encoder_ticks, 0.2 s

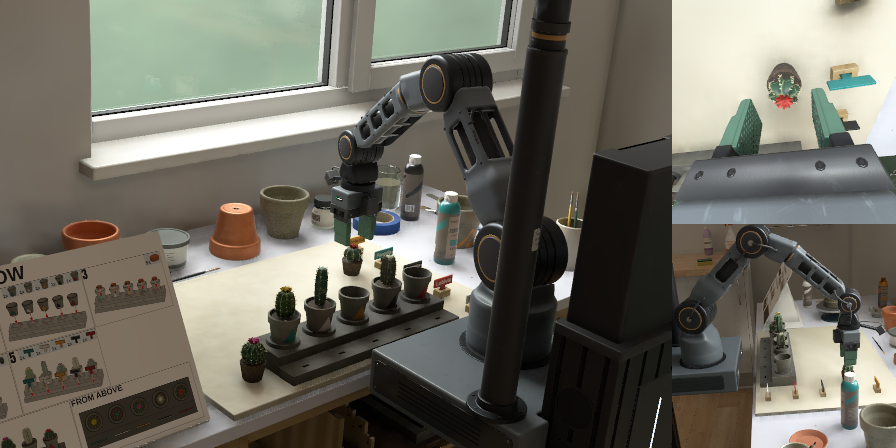R joints 11 37 94 0 50 -12, 545 -92 97, -1 0 -100, 2 -100 0, 54. Torso joints 434. Base. Camera -858 1238 846, 69 -63 -35, -65 -75 7
2170,2466,3116,2047,2616,1916,54,434,0,0,2048

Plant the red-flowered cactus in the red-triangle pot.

2170,2484,3118,2047,2598,1916,54,434,0,0,2048
